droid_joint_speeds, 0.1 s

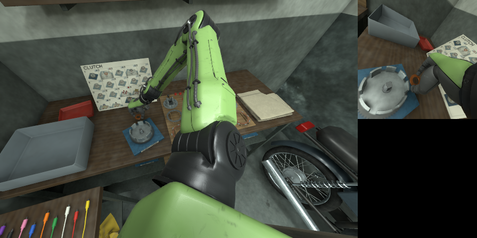R joints -46 114 109 -9 108, 474 -373 112, 5 6 -100, 98 19 6, 19, tips 15 23 125, 15 71 126, 7 43 72, -10 40 64. Torso joints 748. Base. Head -66 52. Camera 80 -69 646, 25 -56 -79, -91 -41 0

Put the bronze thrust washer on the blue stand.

[-0.06, 0.05, 0.50, -0.44, -0.18, 0.84, 0.000, 0.000, 0.000, 0.000, 0.000, 0.000, 0.000, 0.000, 0.000, 0.000, 0.000, 0.000, -0.002, 0.000, 0.000, 0.00, 0.00, 0.00]
